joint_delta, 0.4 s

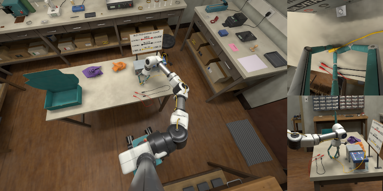R joints 66 41 -56 62 -95 93 -28, 634 -231 829, -8 33 -94, -74 -65 -16, 20, tips 0 -18 199, 12 7 167, -15 9 199. Torso joints 318. Base. Camera 86 -31 1820, 37 -15 -92, -38 -93 0

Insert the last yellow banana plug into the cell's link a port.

R501500500501501502501501t500500500i500500500m500500500 B500500500
